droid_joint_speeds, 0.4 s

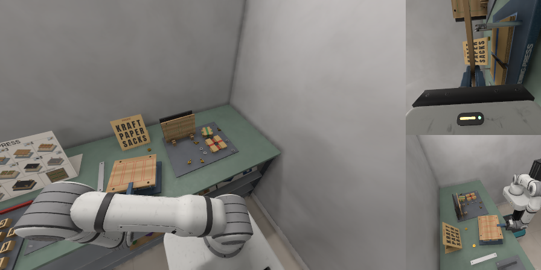R joints -68 62 118 -98 90 90, 427 325 962, 97 -23 0, 0 -1 -100, 8. Torso joints 611. Base. Camera -3 117 1644, 64 -29 -71, -42 -91 0

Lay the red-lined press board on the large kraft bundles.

[-0.01, 0.07, -0.04, 0.01, 0.00, 0.02, 1.00, 0.000, 0.000, 0.000, 0.000]
